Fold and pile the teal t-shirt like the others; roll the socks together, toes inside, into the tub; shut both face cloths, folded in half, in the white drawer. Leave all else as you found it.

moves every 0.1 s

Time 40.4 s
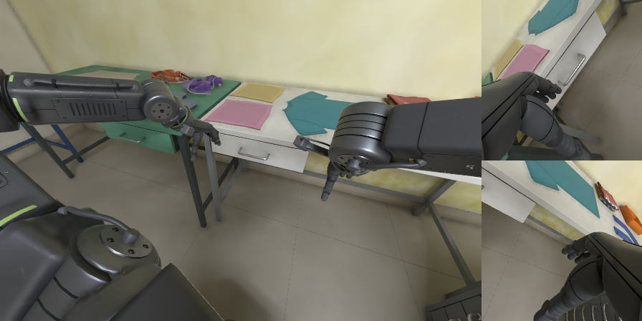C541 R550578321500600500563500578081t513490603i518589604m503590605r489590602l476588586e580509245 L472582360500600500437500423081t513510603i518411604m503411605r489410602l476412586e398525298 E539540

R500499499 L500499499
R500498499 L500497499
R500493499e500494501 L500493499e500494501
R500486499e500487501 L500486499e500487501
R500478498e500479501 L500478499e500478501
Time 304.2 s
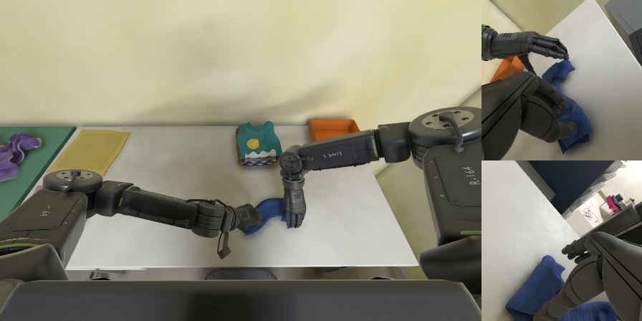C556 R543652305499600505517505402081t512489603i518589604m503590605r489590602l477587586e589562302 L506651292508600503407509463018t513476605i518446605m503445605r490445602l477443592e408592291 E500554

R500507500 L499505499
R500510499499500500500 L499508499e502501500
R501511499 L500509499
R501511499 L500509499
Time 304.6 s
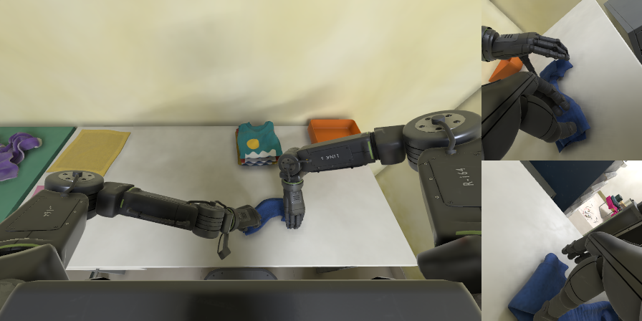C556 R543655305499600504517504402081t512489603i518589604m503590605r489590602l477587586e588564302 L506654292508600503407509463018t513476605i518446605m503445605r490445602l477443592e408592291 E500554

R501512499 L500509499
R500511499 L500509499
R500511499499500499500 L500509499
hold
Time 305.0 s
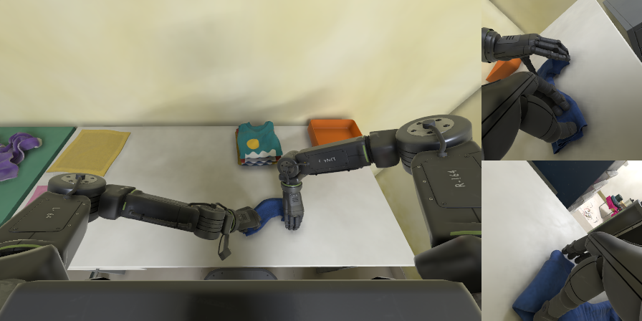C556 R543659305499600503517504402081t512489603i518589604m503590605r489590602l477587586e587566303 L506657292508600503407509463018t513476605i518446605m503445605r490445602l477443592e409594290 E500554

hold
hold
R500500499
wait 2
Ri500502499m500492501r500495501l499495503
Ri501492502r499492502l498493504
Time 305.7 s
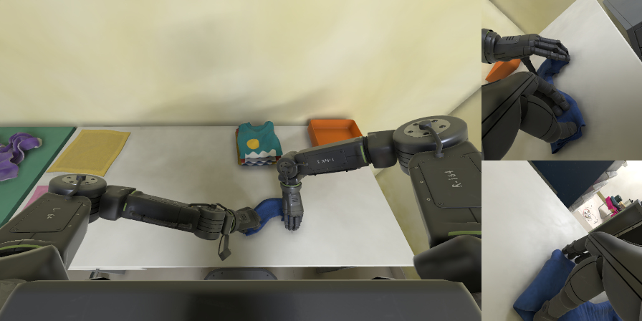C556 R543660305500600503517503402081t512489603i518589604m503589605r489589603l477586587e586567303 L506658292508600503407509463018t513476605i518446605m503445605r490445602l477443592e409594290 E500554

Ri502492502r497492502
Ri502492502r498492501l498493503
Ri501492501r499492501l498493503
Ri500492501r500492501l499493502
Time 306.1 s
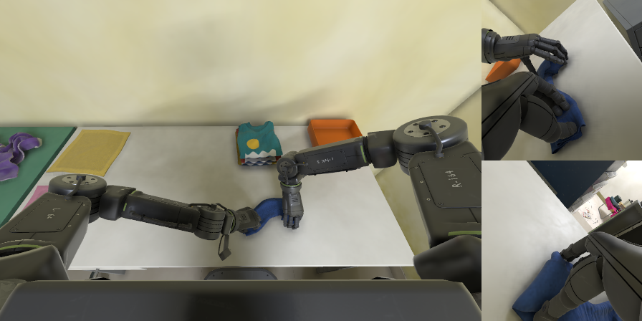C556 R543660305500600503518503402078t512489603i519575608m503584606r487578604l474577591e586567303 L506658292508600503407509463018t513476605i518446605m503445605r490445602l477443592e409594290 E500554

Ri500492501r500492500l499493502
Ri499492500r501492500l499493502
Ri499492500r501492500l499493501
Rm500498500r501492499l500494501
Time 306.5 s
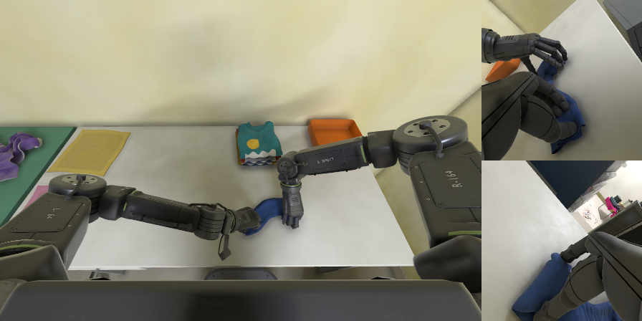C556 R543659305500600503518503402073t513489603i519569609m503582606r488569605l472568594e586567303 L506658292508600503407509463018t513476605i518446605m503445605r490445602l477443592e409594290 E500554

Rm500499500r501492499l500497500
Rr501492499l501496500
Rr501493499
Rr500493499l502496500
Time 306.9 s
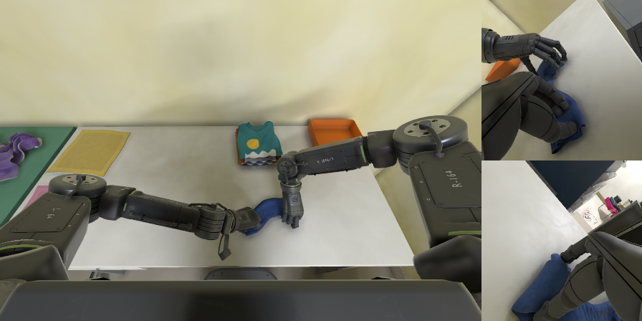C556 R543659305500600502518502402072t513489603i518567609m503581606r489559604l473563594e586567303 L506658292508600503407509463018t513476605i518446605m503445605r490445602l477443592e409594290 E500554

Rr500493499l502497500
Rr500494499l501497500
Rl501498500
hold
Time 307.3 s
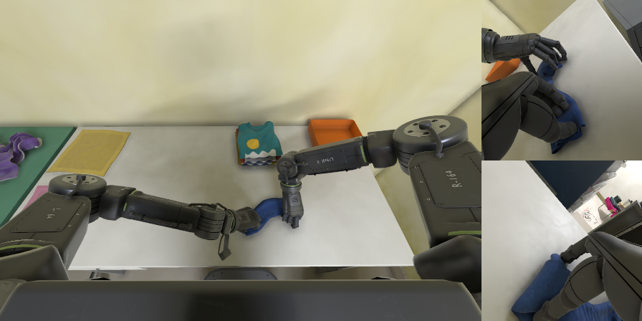C556 R543659305500600502518502402072t513489603i518567609m503581606r489552602l475559594e586567303 L506658292508600503407509463018t513476605i518446605m503445605r490445602l477443592e409594290 E500554

Rl501499500
L500501499
R500501500500500501500 L500501499500500501500
R500500500499500500500 L500502499
R500500501498500500500 L499502499499500502500
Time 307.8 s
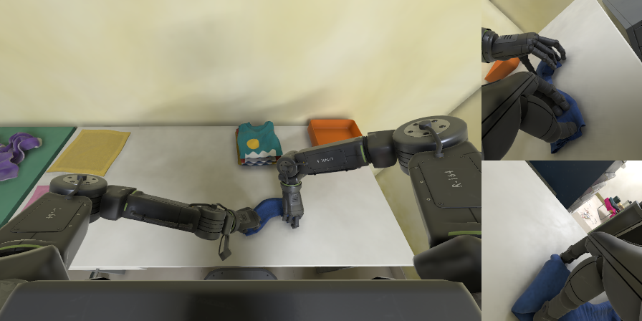C556 R543659305500600501517501402071t513489603i518564609m503581606r489551602l475558594e586567303 L506658292507600503407508463018t513476605i518446605m503445605r490445602l477443592e409594290 E500554

R499500500497500500500i500495500 L499501498499499501500
R499499500497500500500i500496500 L498500497500498501500
R500498499497500499500i499496500 L497500495500497500500
R500498499497500499500i499496500 L496500493500496500500
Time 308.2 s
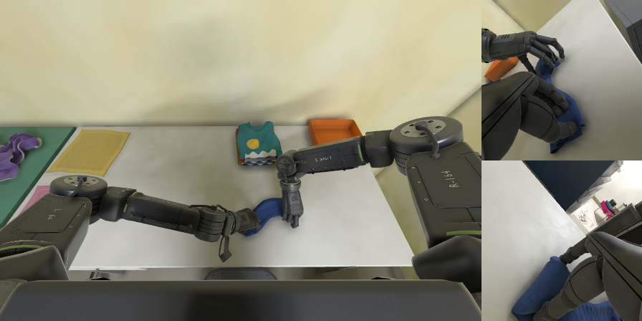C556 R543659305500600498517498402069t513489603i518560609m503581606r489551602l475558594e585568303 L505658291506600502408507462018t513476605i518446605m503445605r490445602l477443592e409595290 E500554

L495500492500494500500
L495500491500493500500
L495500491500493500500
L495499491501494500500
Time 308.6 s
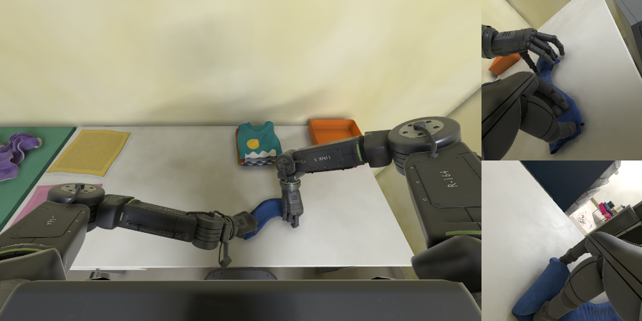C556 R543659305501600496517496402068t513489603i517558609m503581606r489551602l475558594e584568303 L503659288506600502411507454018t513476605i518446605m503445605r490445602l477443592e407597286 E500554

L495499492501494500500
L495500491500494500500
L495500492500494500500
L496500492500494500500
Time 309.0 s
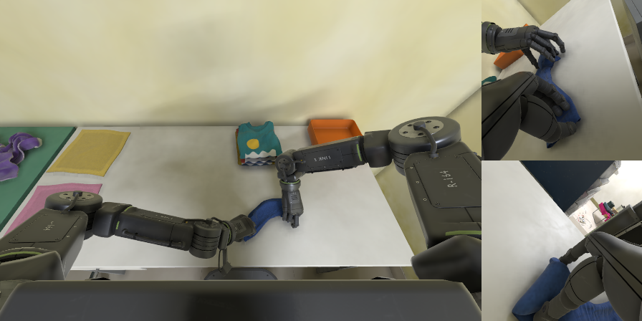C556 R543659305501600496517496402068t513489603i517558609m503581606r489551602l475558594e584568303 L502658286506600503414507449018t513476605i518446605m503445605r490445602l477443592e406600283 E500554

L496500493500494500500
L496500493500494500500
L496500494
hold
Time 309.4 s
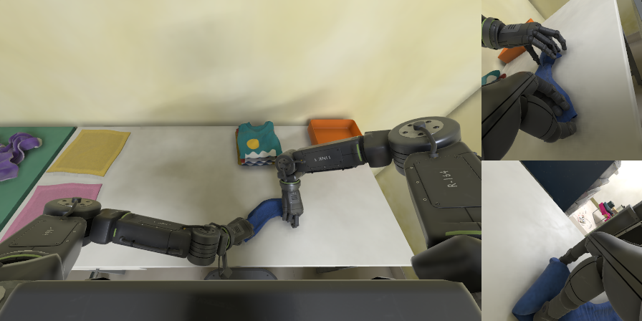C556 R543659305501600496517496402068t513489603i517558609m503581606r489551602l475558594e584568303 L501659284506600503418507444018t513476605i518446605m503445605r490445602l477443592e405602280 E500554

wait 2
Ri500503500m500500499r500499500l500501499
Ri501503500m500492500r500496500l501493499
Ri501503500m499492500
Rm498497502r500496500l501493499
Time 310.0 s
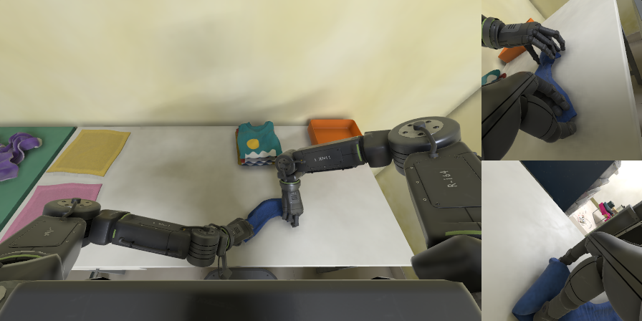C556 R543659305501600496517496402065t513489603i518558608m503576606r489549602l476554593e584568303 L500659284506600503418507443018t513476605i518446605m503445605r490445602l477443592e405602279 E500554

Rm499497501l501494499
Rm499496501
Rm500495501
Rm500496501
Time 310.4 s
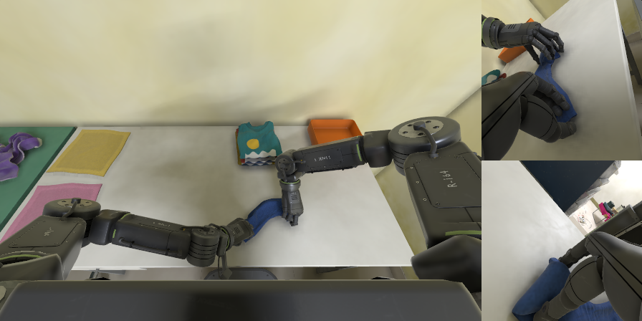C556 R543659305501600496517496402063t513489603i518558608m502572607r489547602l477548592e584568303 L500659284506600503418507443018t513476605i518446605m503445605r490445602l477443592e405602279 E500554

Rm500496501
Rm500495500
Rm500494500
Rm501494500
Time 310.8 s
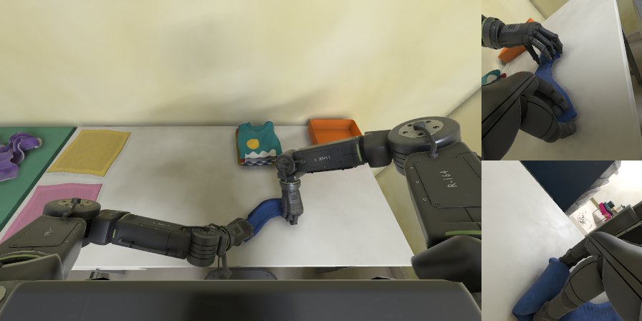C556 R543659305501600496517496402060t513489603i518558608m502566608r489546602l477548592e584568303 L500659284506600503418507443018t513476605i518446605m503445605r490445602l477443592e405602279 E500554

Rm501495500
Rm501494500
Rm500494499
Rm500494499
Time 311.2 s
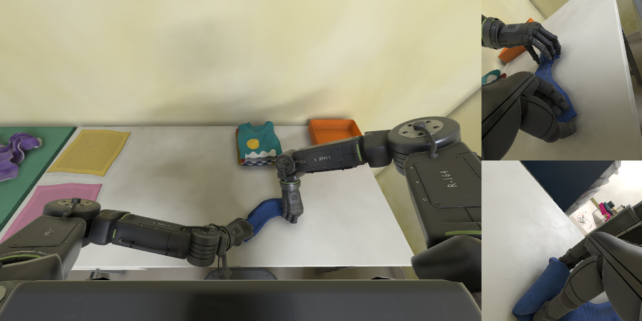C556 R543659305501600496517496402057t513489603i518558609m503559608r489546602l477548592e584568303 L500659284506600503418507443018t513476605i518446605m503445605r490445602l477443592e405602279 E500554

Rm500494499
Rm500495499
Ri500504500m500495499
Rm500495499
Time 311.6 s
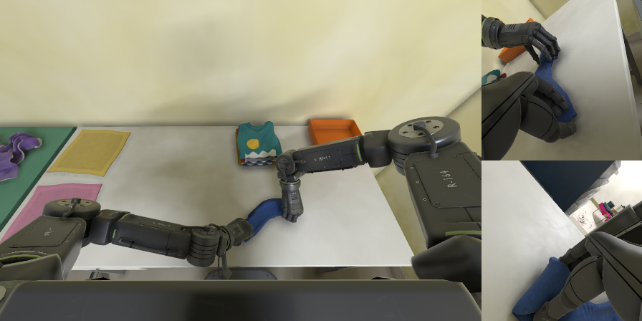C556 R543659305501600496517496402054t513489603i518558609m503553607r489546602l477548592e584568303 L500659284506600503418507443018t513476605i518446605m503445605r490445602l477443592e405602279 E500554

Rm501495499
Rm501495499
Rm500496499
hold
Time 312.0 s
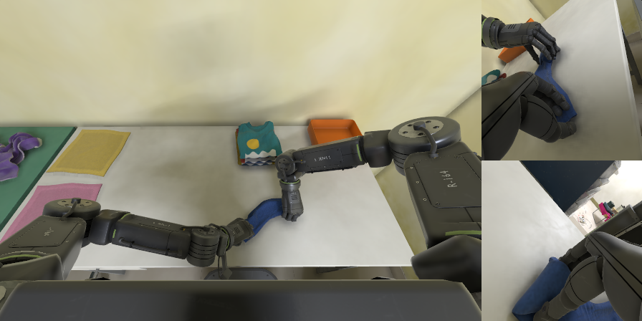C556 R543659305501600496517496402051t513489603i518558609m503547606r489546602l477548592e584568303 L500659284506600503418507443018t513476605i518446605m503445605r490445602l477443592e405602279 E500554

hold
hold
R500498499t500515503i500507499m500514501r500514500l499515501 L500497499
R500496499t500516501i500515497m501524500r500526500l500522501 L500494499e501496505
R500494498t500508501i500519498m501528500r500531500l499528498 L500492499
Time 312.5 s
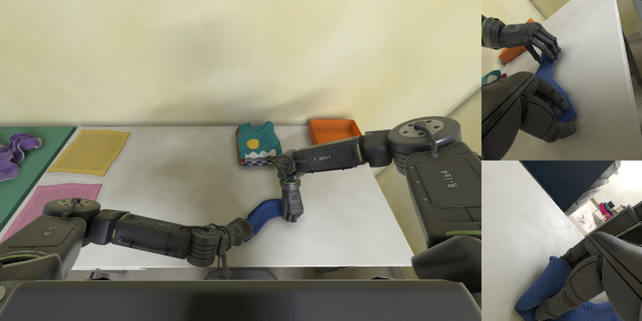C556 R543659305501600496517496402048t512499605i518563609m503557606r489558603l476559593e585568303 L500658284506600503418507443018t513476605i518446605m503445605r490445602l477443592e405602280 E500554

R500493498500501500500t500495499i500520497m500527499r501525500l499522496 L500491500
R500492497t500487498i500519497m500522499r501519499l500519493 L500490500
R500491497i500513497m500515499l501512495 L500490500500501500500
R500489497500501500500i500507498r500508499l501507496 L500489499
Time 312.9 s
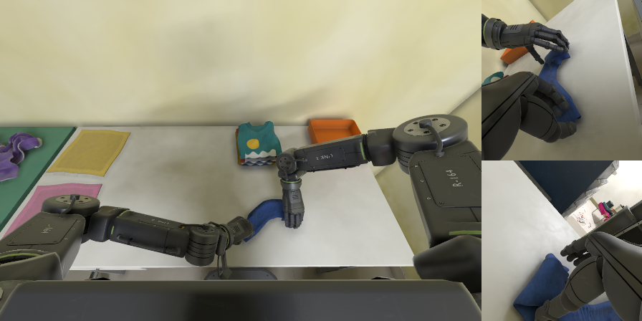C556 R543656305501600496517496401081t513492604i518587605m503587605r490586602l476585587e586566303 L500655284506600503418507444018t513476605i518446605m503445605r490445602l477443592e405600281 E500554

R501488498500502500500m500503500 L500489500
R502486498500503500500t500499500e504488500 L500489500500502500500
R503484497500505500500t500499500e505483500 L501488501
R504482497499508500500e505480500 L501488503500504500500
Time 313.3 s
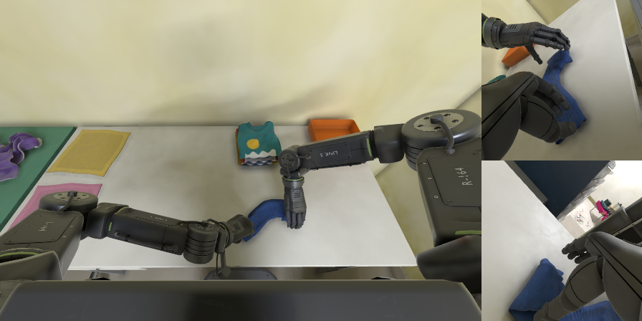C556 R544652304501600497514497401081t513490603i518589604m503590605r490590602l476588586e587562303 L500651284506600503417507445018t513476605i518446605m503445605r490445602l477443592e404599282 E500554

R506481497499510500500 L502487504500505500500
R507482498498512500500 L503487506500507501500
R509483499498513500500 L504487507500507501500
R511485500498515500500 L505487509500508501500
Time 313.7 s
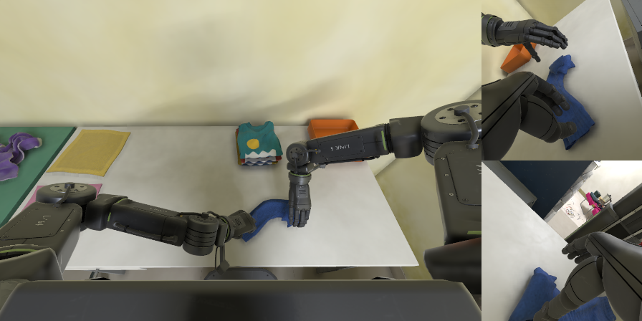C556 R546646304500600495501495400081t513489603i518589604m503590605r490590602l476588586e592557301 L501647286506600503413506451018t513476605i518446605m503445605r490445602l477443592e405595286 E500554

R513486501499516500500 L505487510500509500500
R515488501499518500500 L506488511500510500500
R518488502498520500500 L506489511500510500500
R520489503498522500500 L507491510500509501500
